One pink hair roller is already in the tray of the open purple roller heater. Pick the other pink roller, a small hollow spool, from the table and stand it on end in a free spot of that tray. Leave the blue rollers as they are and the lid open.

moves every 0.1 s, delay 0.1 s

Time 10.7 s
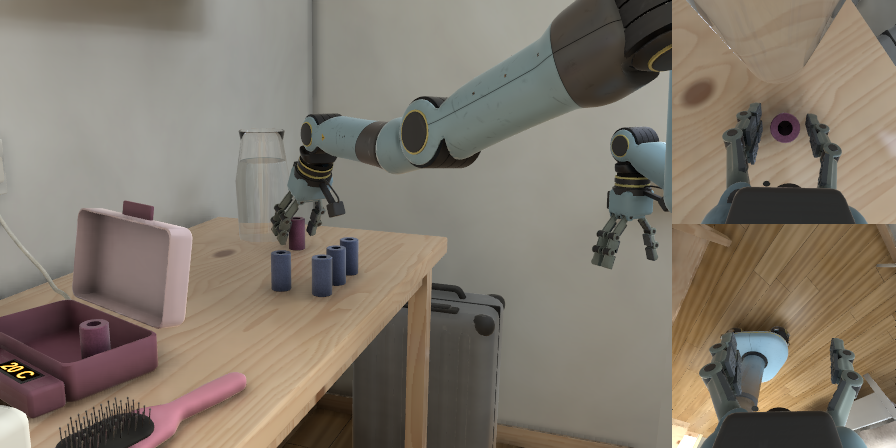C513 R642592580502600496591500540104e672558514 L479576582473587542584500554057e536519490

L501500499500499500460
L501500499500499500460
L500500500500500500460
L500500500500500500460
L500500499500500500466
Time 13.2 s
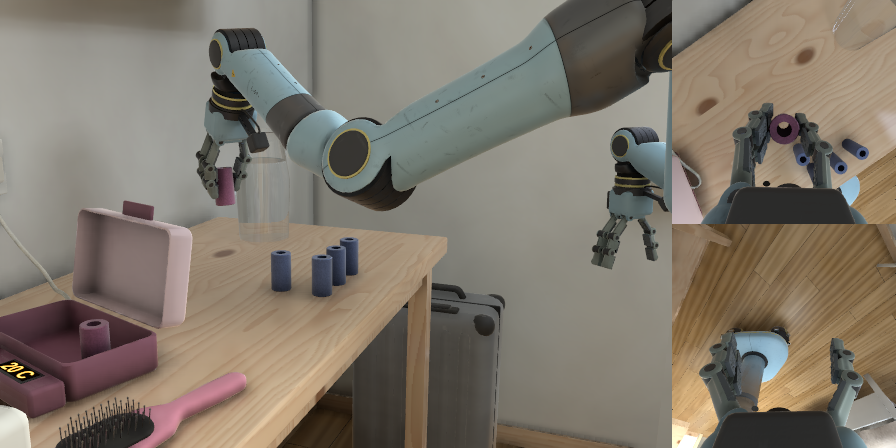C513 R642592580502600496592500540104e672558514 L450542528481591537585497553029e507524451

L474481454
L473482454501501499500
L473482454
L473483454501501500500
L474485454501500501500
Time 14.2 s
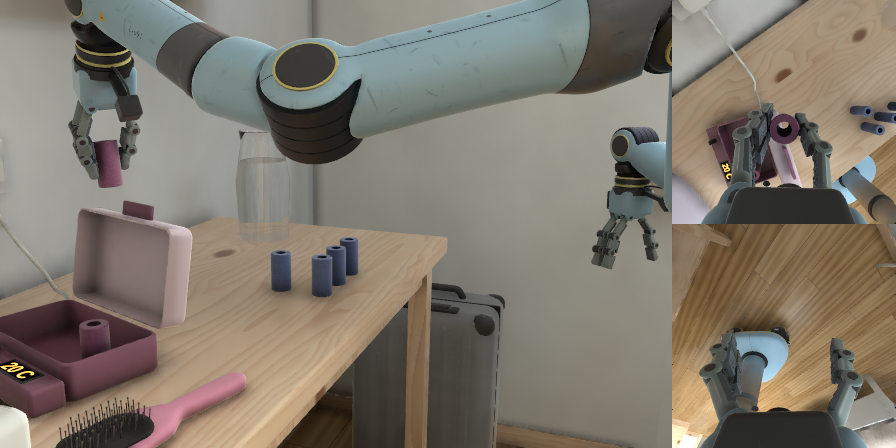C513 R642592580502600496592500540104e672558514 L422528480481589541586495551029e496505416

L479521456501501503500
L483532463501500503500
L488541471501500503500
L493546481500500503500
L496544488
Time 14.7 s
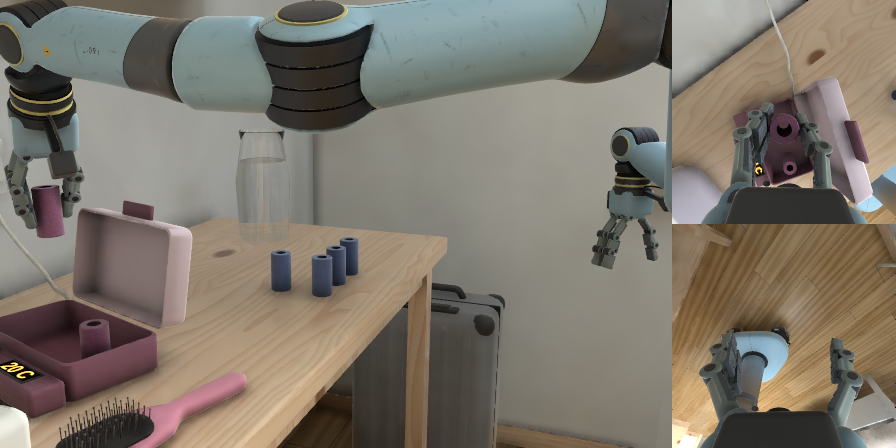C513 R642592580502600496592500540104e672558514 L411544458477587543587499550029e498498400

L499535495500500501500
L500523499500500501500
L501510499
L501503500
hold
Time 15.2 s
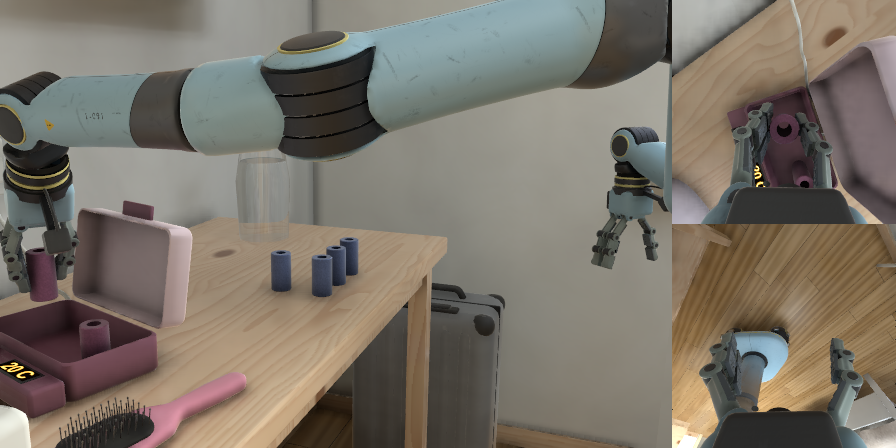C513 R642592580502600496591500540104e671558514 L410558456475587543587500550029e499504401

hold
hold
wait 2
L501498501
hold
hold
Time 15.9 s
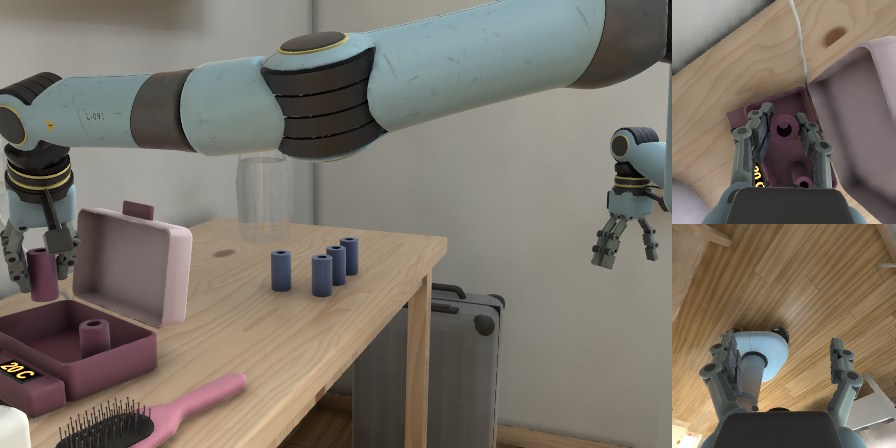C513 R642592580502600496592500540104e672558514 L411558456475587543587500550029e499504401

hold
L500513500500495500500
L500526501500491500500
L500533501501493501500
L501532501
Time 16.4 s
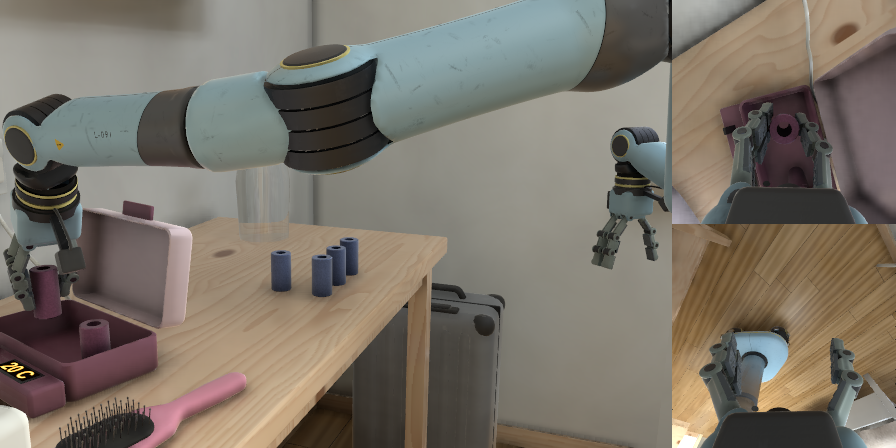C513 R642592580502600496592500540104e672558514 L411567456472587541582500557029e500508402

L501524500
L500514500
L500505500499500500500
hold
hold
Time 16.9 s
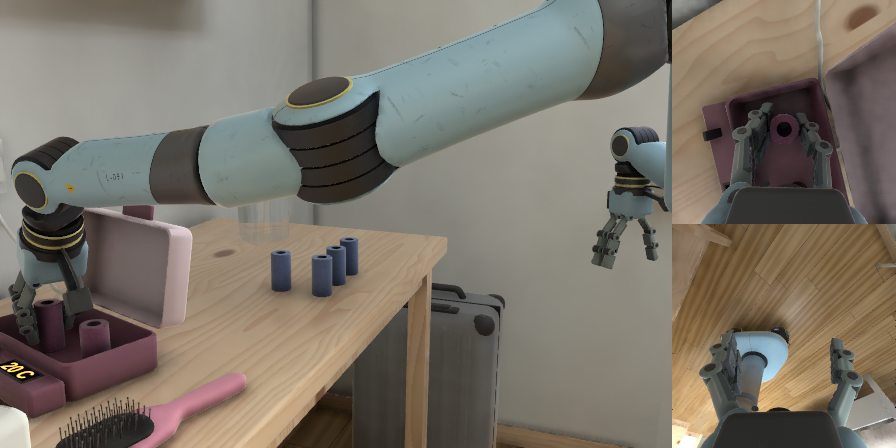C513 R642592580502600496592500540104e672558514 L411574456471587541582500557029e501513405

hold
hold
L500500500500500500517
hold
hold
hold
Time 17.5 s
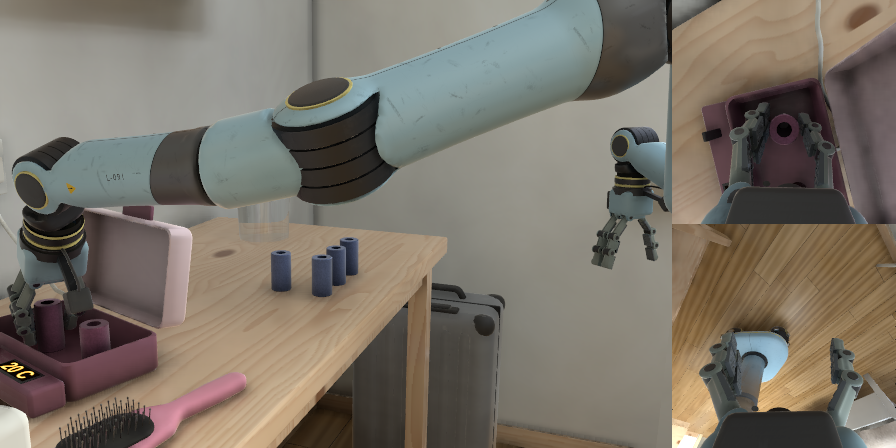C513 R642592580502600496592500540104e672558514 L411575457471587541582500557043e501514405

hold
hold
L500493499
L500482499
L500468500500500500504
L500456499
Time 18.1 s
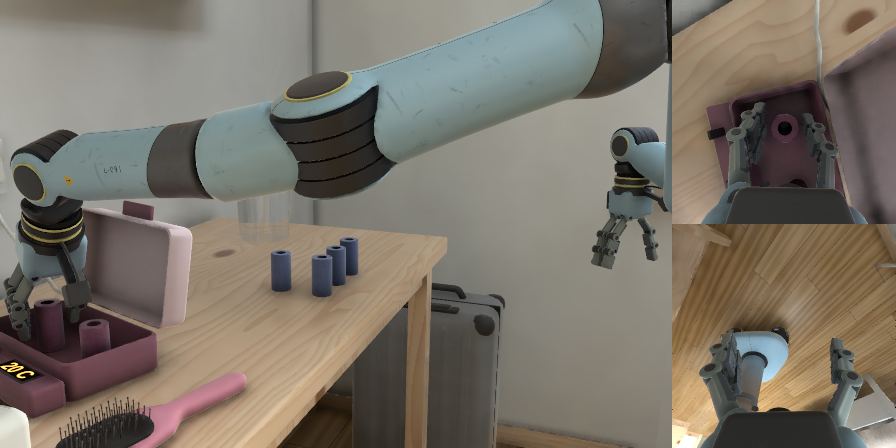C513 R642592580502600496591500540104e672558514 L410571457471587541582501557046e500511403

L500453499500500500512
L501458500
L501472500
L501487500
hold
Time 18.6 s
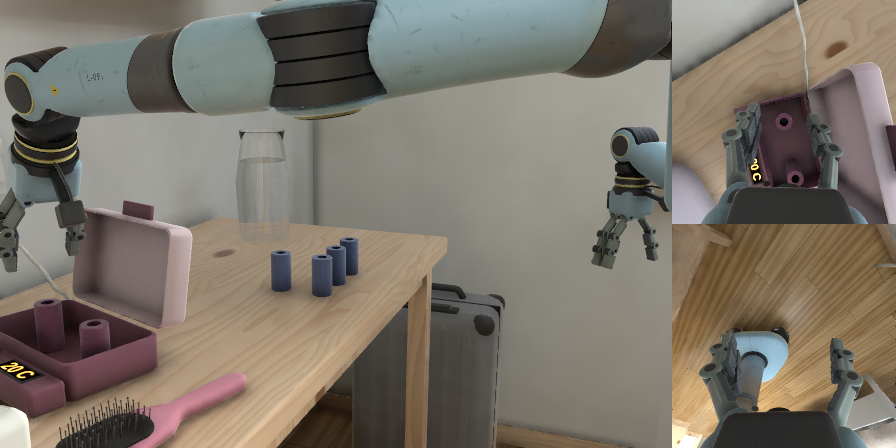C513 R642592580502600496592500540104e672558514 L411550457471587540582501558060e498493397

hold
hold
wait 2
L499500498
hold
hold
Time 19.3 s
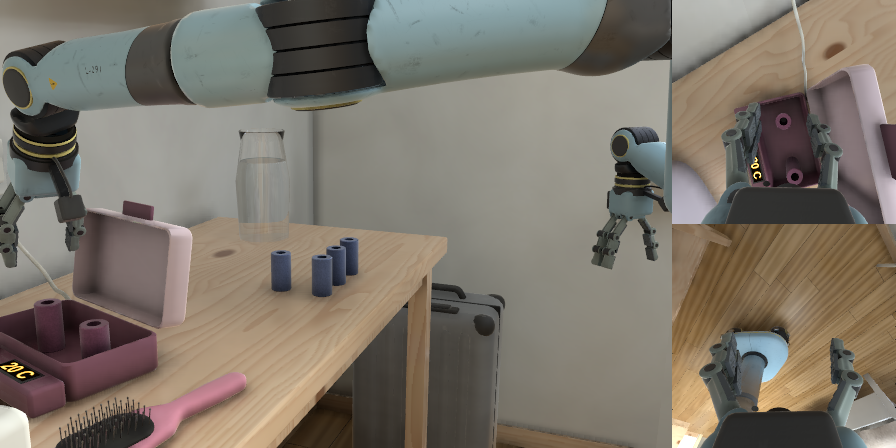C513 R642592580502600496592500540104e672558514 L410550456471587541582501557060e498494397

hold
hold
hold
hold
hold
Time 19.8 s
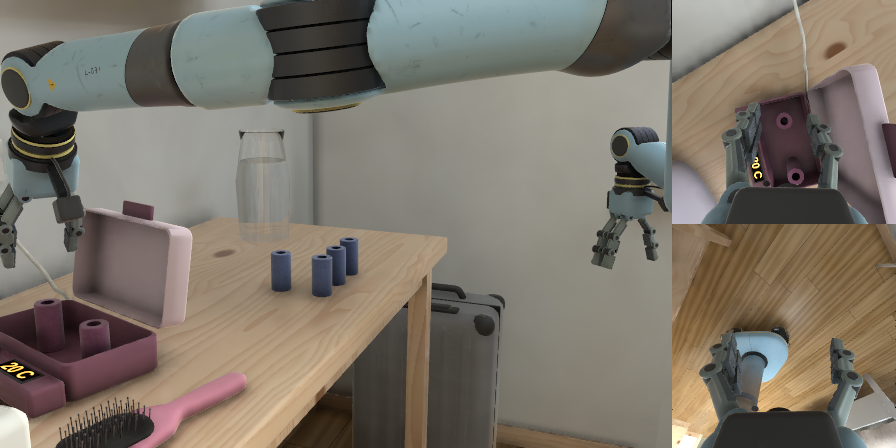C513 R642592580502600496591500540104e672558514 L410550456471587541582501557060e498494397

hold
hold
hold
hold
hold
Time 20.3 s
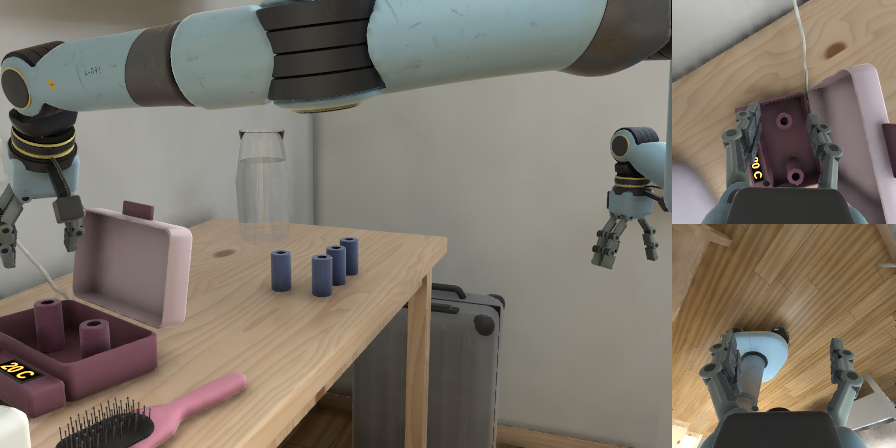C513 R642592580502600496591500540104e672558514 L410550456471587541582501557060e498494397

done
